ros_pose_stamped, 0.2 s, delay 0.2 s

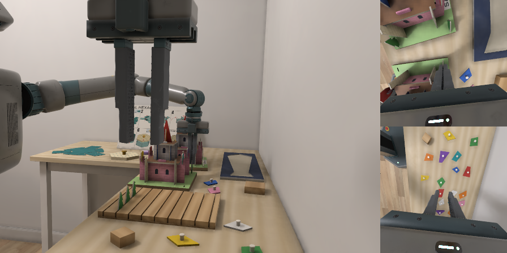R 561 -458 288, 0 0 -100, 96 -27 0, 30. L 685 348 69, 0 0 -100, 98 -21 0, 2. Base. Camera 600 -832 340, 6 99 -11, 100 -6 3
right_pose: {position: {x: 0.5608, y: -0.4577, z: 0.2883}, orientation: {x: 0.797, y: 0.604, z: -0.001, w: 0.001}}
right_gripper: {position: 0.0301}
left_pose: {position: {x: 0.6853, y: 0.3484, z: 0.0688}, orientation: {x: 0.777, y: 0.630, z: -0.001, w: 0.001}}
left_gripper: {position: 0.0018}
base: {forward: 0.0000, left: 0.0000, turn_left: 0.000}

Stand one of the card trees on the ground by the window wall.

right_pose: {position: {x: 0.5610, y: -0.4578, z: 0.2882}, orientation: {x: 0.797, y: 0.604, z: -0.002, w: 0.001}}
left_pose: {position: {x: 0.6853, y: 0.3482, z: 0.0570}, orientation: {x: 0.776, y: 0.630, z: -0.001, w: 0.001}}
left_gripper: {position: 0.0000}
base: {forward: 0.0000, left: -0.0001, turn_left: 0.000}
